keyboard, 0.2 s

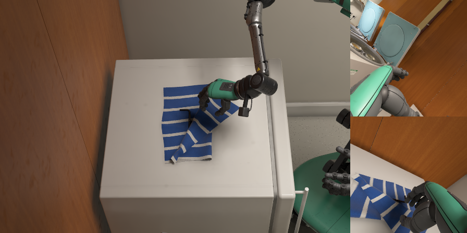R 25 1440 1086, -26 96 6, -89 -26 38, 28, tips 15 25 124, 21 69 125, 4 68 125, -12 69 122, -28 71 109. L 329 1286 784, -89 -2 45, 43 27 86, 96, tips 15 12 123, 21 -106 124, 4 -106 125, -13 -107 122, -28 -104 102. Camera 1518, -5 80 59, 100 6 0

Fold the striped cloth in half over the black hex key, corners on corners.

R> d25 f3 w28 k1 e6 l3
